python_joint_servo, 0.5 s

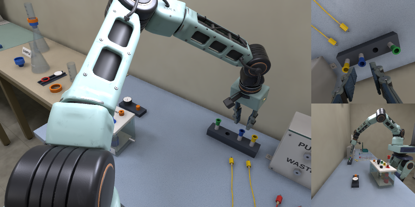R joints 149 -64 117 94 77 52 -50, 639 -89 897, 28 -4 -96, 13 99 0, 34. Torso joints 391. Base. Camera -39 -191 1443, 64 46 -62, 60 -80 2
arm.servo_j([2.593, -1.125, 2.049, 1.637, 1.350, 0.908, -0.866])
arm.gripper.move(0.034)
torso.move(0.391)
base.move(0.000, 0.000, 0.000)

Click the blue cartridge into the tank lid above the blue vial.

arm.servo_j([2.603, -1.149, 2.065, 1.629, 1.378, 0.882, -0.863])
